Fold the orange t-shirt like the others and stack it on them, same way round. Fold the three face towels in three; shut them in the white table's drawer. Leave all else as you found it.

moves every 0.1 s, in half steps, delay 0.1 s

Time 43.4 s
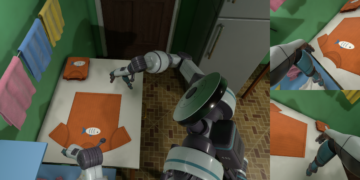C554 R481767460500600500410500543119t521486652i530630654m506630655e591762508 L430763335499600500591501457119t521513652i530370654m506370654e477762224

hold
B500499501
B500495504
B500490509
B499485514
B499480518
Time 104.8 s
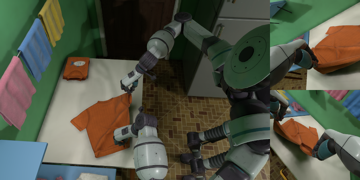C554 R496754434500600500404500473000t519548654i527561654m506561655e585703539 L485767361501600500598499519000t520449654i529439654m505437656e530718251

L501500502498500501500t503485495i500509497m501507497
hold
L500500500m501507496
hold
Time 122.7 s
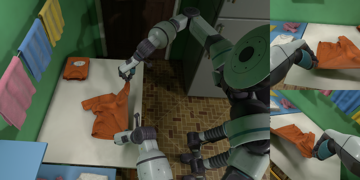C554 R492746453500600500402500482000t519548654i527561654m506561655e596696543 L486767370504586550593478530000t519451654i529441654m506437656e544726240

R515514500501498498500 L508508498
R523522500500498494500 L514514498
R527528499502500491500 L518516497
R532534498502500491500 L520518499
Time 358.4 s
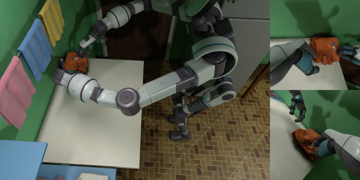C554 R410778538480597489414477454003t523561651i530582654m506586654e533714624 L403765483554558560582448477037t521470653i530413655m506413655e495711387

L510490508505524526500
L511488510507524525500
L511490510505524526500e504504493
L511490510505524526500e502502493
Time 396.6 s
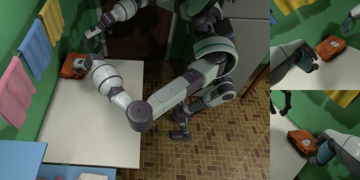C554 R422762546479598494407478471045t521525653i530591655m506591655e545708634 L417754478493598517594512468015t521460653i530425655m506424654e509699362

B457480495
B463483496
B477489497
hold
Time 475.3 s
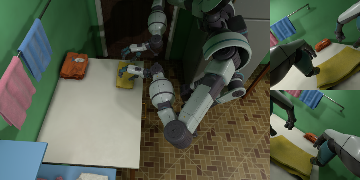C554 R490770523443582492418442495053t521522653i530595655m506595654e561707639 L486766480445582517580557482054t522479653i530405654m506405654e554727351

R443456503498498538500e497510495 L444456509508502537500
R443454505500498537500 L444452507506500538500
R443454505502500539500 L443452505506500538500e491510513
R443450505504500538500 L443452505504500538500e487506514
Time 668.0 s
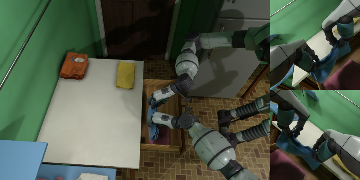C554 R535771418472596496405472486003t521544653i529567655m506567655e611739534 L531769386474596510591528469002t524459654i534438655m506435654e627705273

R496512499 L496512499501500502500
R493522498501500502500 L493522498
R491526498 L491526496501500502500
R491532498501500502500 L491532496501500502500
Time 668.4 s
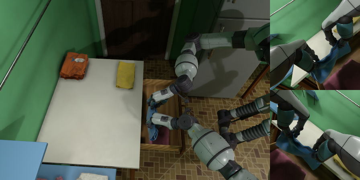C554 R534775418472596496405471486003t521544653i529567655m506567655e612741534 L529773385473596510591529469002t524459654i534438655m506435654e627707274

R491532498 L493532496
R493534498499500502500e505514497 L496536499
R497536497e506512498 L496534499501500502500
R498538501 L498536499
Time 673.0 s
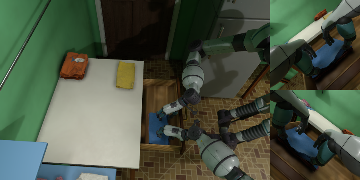C554 R557806415481598495403481487045t521525653i530591655m506591655e624757534 L553804382482598509593520469045t521475654i530409654m506409655e636717271

hold
hold
hold
R500492500499500502500 L500490500
R500482500 L500480500499500502500
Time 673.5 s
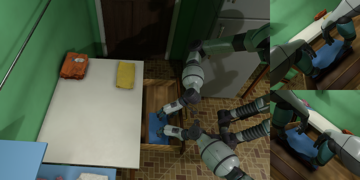C554 R557806415481598495403481487045t521525653i530591655m506591655e624757534 L553803382482598509593520469045t521475654i530409654m506409655e636717271

R502470501501498504500e491488506 L500470500
R502462501501498504500e489484505 L500464500501500502500
R499458502e489482505 L497458503501500502500
R495454505499500502500e491482506 L496456507501500502500
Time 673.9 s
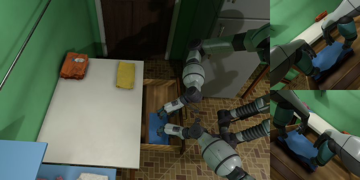C554 R557800415479598495403478486045t521525653i530591655m506591655e623755535 L553798382480598509593522469045t521475654i530409654m506409655e637715270

R491456513e490480511 L491458513
R488462518501500502500e493478514 L488460518501500502500
R483464521e494478516 L485464523
R483470523e498480517 L483470523
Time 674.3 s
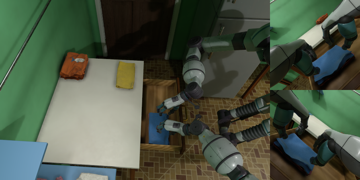C554 R556791417477597494404477486045t521525653i530591655m506591655e621751537 L551789385479597509592523469045t521475654i530409654m506409655e635713270

R487478520e498484515 L485478521
R490482515e499486511 L488482516
R494492508
L499498502
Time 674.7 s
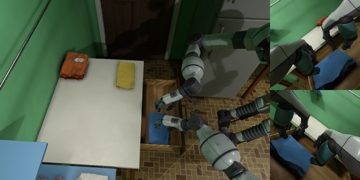C554 R553786422477597495404476486045t521525653i530591655m506591655e621747541 L548783389478597509592523469045t521475654i530409654m506409655e631712272

hold
hold
R497494513 L497494511
R494488531 L493488527
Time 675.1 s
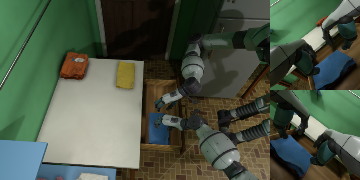C554 R552785422477597495404476486045t521525653i530591655m506591655e621747541 L548783390478597509592523469045t521475654i530409654m506409655e630712273

R488480549500502500500 L489480542
R485478560e519470547 L485478552e455504533
R483476569e523462554 L481474561e447504541
R481476576e528462559 L479476568e443508548
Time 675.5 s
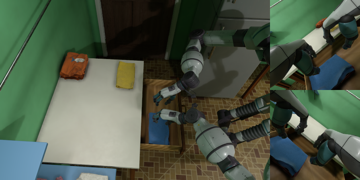C554 R550782432477597495404476487045t521525653i530591655m506591655e624743547 L545779398478597509592523469045t521475654i529409654m506409655e624713277

R479478578e534464557 L480480572e442512553
R479482578e535466555 L478482572499500502500e443514557
R478486580e537466552 L478488574e444514561
R478492580e538468550 L477492577e445514564
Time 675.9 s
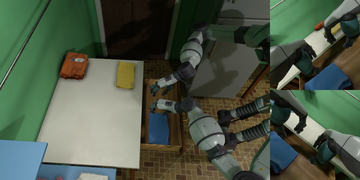C554 R545777450477597495404477486045t521525653i530591655m506591655e632734562 L540775415478597509592524469045t521475654i529409654m506409655e609716291

R476490579e539468545 L475492577e447514566
R476492579e539468544 L476492579e450514569
R474494579e538470540 L476494579e453512571
R476494579e537470538 L476494579e455510572
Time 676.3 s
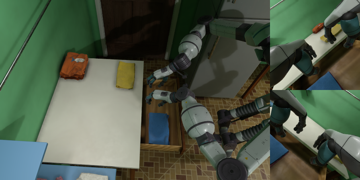C554 R540776465477597495404477486045t521525653i530591655m506591655e638729569 L535773430478597509592524469045t521475654i530409654m506409655e601718302

R474496579e536472534 L473496578e457510572
R473496578e533474531 L473496578e459508573
R473498578e532474527 L473498578e464508574
R498496501 L512500476500500500500e514500476
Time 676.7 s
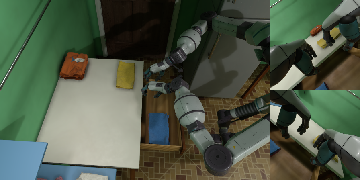C554 R537776475477597495404477486045t521525653i530590655m506591655e644724575 L529772446478597509592523469045t521475654i529409654m506409655e592720317

R499498502 Le528496443
hold
hold
hold
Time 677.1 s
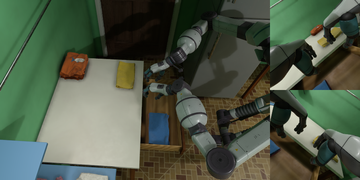C554 R537775475477597496404477486045t521525653i530590655m506591655e644724575 L532773440478597509592524469045t521475654i529409654m506409655e593720314

B500501500
B500507500
B500515500
B500523501
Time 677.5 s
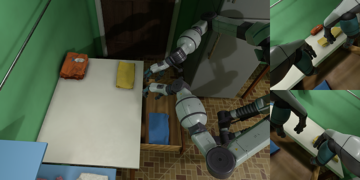C554 R536775474477597495404476487045t521525653i530590655m506591655e644724572 L532773439478597508592523469045t521475654i529409654m506409655e593720312

B500529501
R498500494 B500532501
B500532500
B500528500
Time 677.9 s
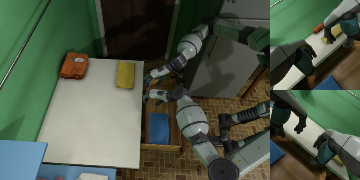C554 R535775461477597495404477486045t521525653i530590655m506591655e643724563 L530773427478597509592523469045t521475654i529409654m506409655e592720302

B500523500
L501500502 B500515500
B500507500
hold
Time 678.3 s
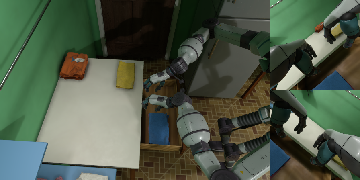C554 R534775452477597496404477486045t521525653i530590655m506591655e642724553 L530773418478597509592523469045t521475654i529409654m506409655e592720292

hold
hold
hold
hold
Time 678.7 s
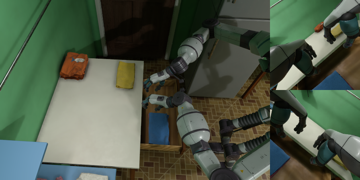C554 R535775453477597495404477486045t521525653i530590655m506591655e642724552 L530773419478597508592523469045t521475654i529409654m506409655e591720292

hold
hold
hold
Re503510497
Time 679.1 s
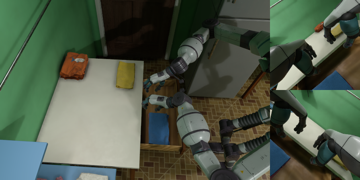C554 R535775453477597495404477486045t521525653i530590655m506591655e642724552 L530773418478597508592523469045t521475654i529409654m506409655e591720292

Re511532493
Re515550488
Re516556483
R499500498e516558481
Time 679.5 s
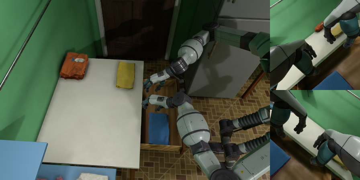C554 R535775453477597495404477486045t521525653i530590655m506591655e644730551 L530773418478597508592523469045t521475654i529409654m506409655e592720292

Re517560479
Re518562474
R500500500e518560473
Re516562469
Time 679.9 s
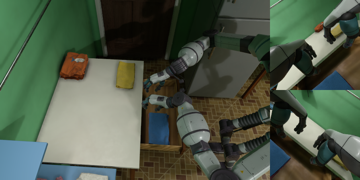C554 R534775453477597495404477486045t521525653i530590655m506591655e648745545 L530773418478597509592523469045t521475654i529409654m506409655e591720291

Re517564464
R499500498e518564460
Re517564456
Re516564452
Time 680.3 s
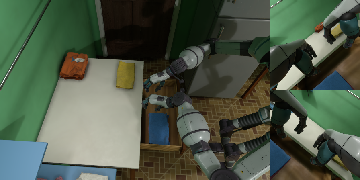C554 R534775453477597495404477486045t521525653i530590655m506591655e652758537 L530773418478597509592523469045t521475654i529409654m506409655e592720292

Re515564448
R499500498e516564444
Re515562438
Re514560434
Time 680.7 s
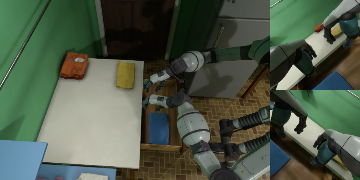C554 R534775453477597495404477487045t521525653i530590655m506591655e655771526 L530773418478597508592523469045t521475654i529409654m506409655e592720292

Re512560430
Re512556428
Re507536450
R499500498
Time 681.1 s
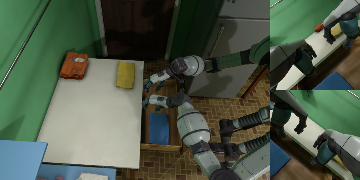C554 R534775453477597495404477487045t521525653i530590655m506591655e658782513 L530773418478597509592523469045t521475654i529409654m506409655e591720292

hold
R500500500500498500500
R500500500
hold
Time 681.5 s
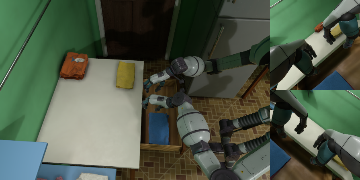C554 R534775453477597495404477486045t521525653i530590655m506591655e658782512 L530773418478597508592523469045t521475654i529409654m506409655e591720292

R500500506 L500500506
R498500517 L496500518
R496500532 L496500532
R493502543 L495500543
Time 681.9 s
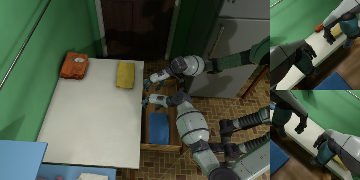C554 R534775455477597495404477486045t521525653i530590655m506591655e658781514 L529773420478597509592523469045t521475654i529409654m506409655e591720293

R491500552 L493500550e479504545
R492500556 L489500553e477502547
R492500556 L490500556e478504551
R490500556 L490502556e480506551
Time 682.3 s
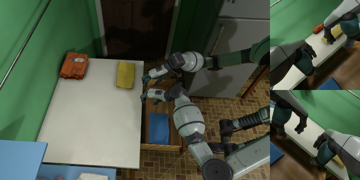C554 R532776468477597495404477486045t521525653i530590655m506591655e661778521 L527773432479597509592523469045t521475654i529409654m506409655e585722305

R488498557 L488500557e481506553
R489500559 L488500555e483506552
R488500557 L488500555e485504552
R488500557 L490500556e487502551
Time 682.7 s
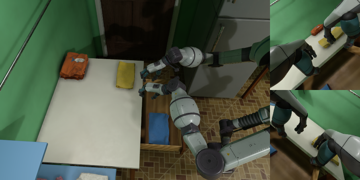C554 R530776479477597495404477486045t521525653i530590655m506591655e663775526 L525773444479597508592523469045t521475654i529409654m506409655e582723316

R488500557 L490502556e487504553
R488502555 L488502555e489504551
R486502557 L486502556e489504553
R486500556 L486500556e491502552
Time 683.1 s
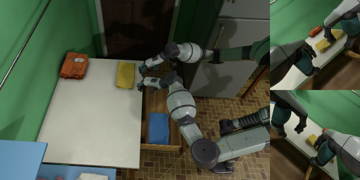C554 R528776490477597495404477486045t521525653i530590655m506591655e664772530 L523773454479597508592523469045t521475654i529409654m506409655e580723325

R486502556 L486502556e492502554
R486504556 L486502556e494502553
R486504556 L486504556e496502553
R486504556 L484502556502500501500e496498555
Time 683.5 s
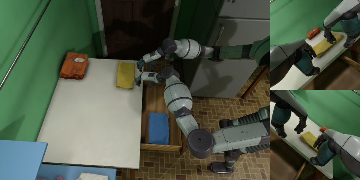C554 R524777503478597495404477486045t521525653i530590655m506591655e665768535 L519774467479597508592523469045t521475654i529409654m506409655e577723340

R485504554 L485504554
R486504547 L486504549
R488504540 L488504540
R490502532501502502500 L489502530
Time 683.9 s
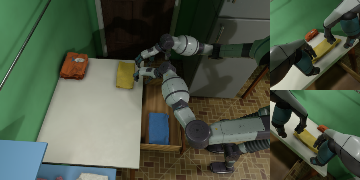C554 R521778513478597495404477486045t521525653i530590655m506591655e664765537 L516775478479597509592523469045t521475654i529409654m506409655e577724351

R494500518 L494502516
hold
hold
R500500500
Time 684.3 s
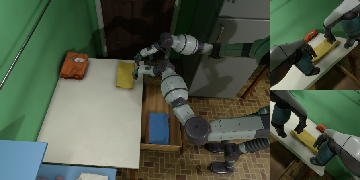C554 R521778515477597495404476486045t521525653i530590655m506591655e664765538 L515775480478597509592523469045t521475654i529409654m506409655e577724353

hold
R494502502 L494502502
R486502502 L486502504
R478506504 L478506504
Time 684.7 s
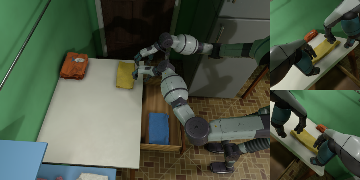C554 R519778516477597495404476486045t521525653i530590655m506591655e663765537 L514775480478597509592524469045t521475654i529409654m506409655e577724354

R470510506 L470510506500502500500e499494513
R464514505 L466514505e498494515
R462514504 L462514504
R464520503 L464520503500500500500
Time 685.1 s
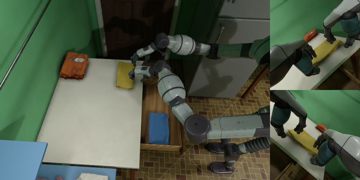C554 R513780517477597495404477486045t521525653i530590655m506591655e659764535 L509777481479597509592523468045t521475654i529409654m506409655e577723356

R464520505500500500500 L464520503
R468526502 L470524504
R471526501 L474528503
R480524501 L482526501
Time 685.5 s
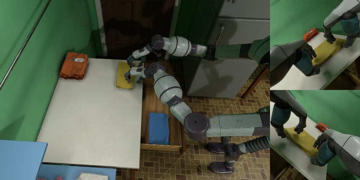C554 R506785517478597495404477486045t521525653i530590655m506591655e653764532 L501782482479597509592523468045t521475654i529409654m506409655e578724360

R488518501 L488520501
R496512501 L494512500
hold
hold
